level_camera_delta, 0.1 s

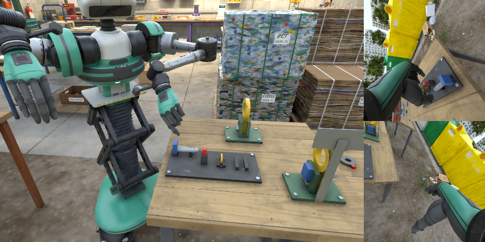R -340 235 502, 0 100 0, 62 0 -79, 96, tips 15 -12 123, 21 106 124, 4 106 125, -13 107 122, -28 104 102. L -21 410 692, 49 87 -4, 3 3 100, 37, tips 15 -11 124, 15 -82 125, 6 -43 74, -10 -40 66, -22 -39 60. Base. Camera 537, -1 49 87, 100 1 0

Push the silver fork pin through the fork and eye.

R500500500 L487520493503509499501t500500500i500500500m500500501r500500500l500500500 B500500500
